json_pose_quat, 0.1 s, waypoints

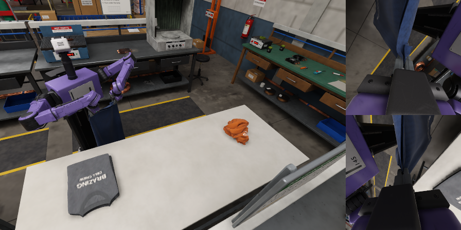R 336 -93 1068, -43 -1 -90, 90 1 -43, 5. L 325 123 1041, -42 -1 -91, -91 -1 42, 8. Base. Camera 1275 -538 1909, -37 64 -67, 83 55 7
{"right": {"position": [0.336, -0.093, 1.068], "rotation": [0.154, -0.684, -0.695, 0.156], "gripper": 0.005}, "left": {"position": [0.325, 0.123, 1.041], "rotation": [0.153, 0.695, -0.686, -0.151], "gripper": 0.008}, "base": [0.000, 0.000, 0.000]}

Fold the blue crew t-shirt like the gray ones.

{"right": {"position": [0.335, -0.094, 1.068], "rotation": [0.154, -0.684, -0.696, 0.156], "gripper": 0.000}, "left": {"rotation": [0.150, 0.696, -0.686, -0.147], "gripper": 0.007}, "base": [0.005, 0.000, 0.189]}
